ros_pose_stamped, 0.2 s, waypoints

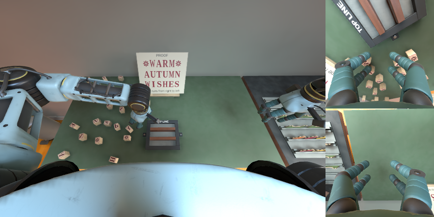R 307 -430 194, 0 0 -100, 0 100 0, 44, tips 19 -30 131, 19 30 131, -19 30 131, -19 -30 131. L 344 105 81, 10 15 -98, -84 54 -1, 39, tips 19 28 131, 19 -27 131, -19 -27 131, -19 27 131. Base. Head 0 60. Camera 119 -2 581, 50 0 -87, 0 -100 0
right_pose: {position: {x: 0.3070, y: -0.4303, z: 0.1937}, orientation: {x: -0.001, y: -1.000, z: 0.000, w: 0.001}}
right_gripper: {position: 0.0437}
right_thumb: {thumb_x: 0.0186, thumb_y: -0.0298, thumb_z: 0.1310}
right_index: {index_x: 0.0186, index_y: 0.0301, index_z: 0.1312}
right_middle: {middle_x: -0.0186, middle_y: 0.0301, middle_z: 0.1312}
right_ring: {ring_x: -0.0186, ring_y: -0.0301, ring_z: 0.1312}
left_pose: {position: {x: 0.3438, y: 0.1047, z: 0.0809}, orientation: {x: -0.479, y: 0.873, z: 0.040, w: 0.080}}
left_gripper: {position: 0.0388}
left_thumb: {thumb_x: 0.0188, thumb_y: 0.0277, thumb_z: 0.1306}
left_index: {index_x: 0.0186, index_y: -0.0273, index_z: 0.1307}
left_middle: {middle_x: -0.0186, middle_y: -0.0270, middle_z: 0.1306}
left_ring: {ring_x: -0.0186, ring_y: 0.0272, ring_z: 0.1307}
base: {forward: 0.0000, left: 0.0000, turn_left: 0.000}
head: {pan: -0.001, tilt: 1.050}

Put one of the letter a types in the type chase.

right_pose: {position: {x: 0.3063, y: -0.4302, z: 0.1938}, orientation: {x: -0.001, y: -1.000, z: 0.001, w: 0.000}}
right_thumb: {thumb_x: 0.0186, thumb_y: -0.0298, thumb_z: 0.1306}
right_index: {index_x: 0.0186, index_y: 0.0302, index_z: 0.1309}
right_middle: {middle_x: -0.0186, middle_y: 0.0302, middle_z: 0.1309}
right_ring: {ring_x: -0.0186, ring_y: -0.0301, ring_z: 0.1309}
left_pose: {position: {x: 0.4289, y: 0.1602, z: 0.0776}, orientation: {x: -0.206, y: 0.961, z: 0.037, w: 0.180}}
left_gripper: {position: 0.0386}
left_thumb: {thumb_x: 0.0188, thumb_y: 0.0277, thumb_z: 0.1305}
left_index: {index_x: 0.0186, index_y: -0.0270, index_z: 0.1306}
left_middle: {middle_x: -0.0186, middle_y: -0.0272, middle_z: 0.1306}
left_ring: {ring_x: -0.0186, ring_y: 0.0273, ring_z: 0.1306}
base: {forward: 0.0000, left: -0.0001, turn_left: 0.000}
head: {pan: 0.001, tilt: 1.049}
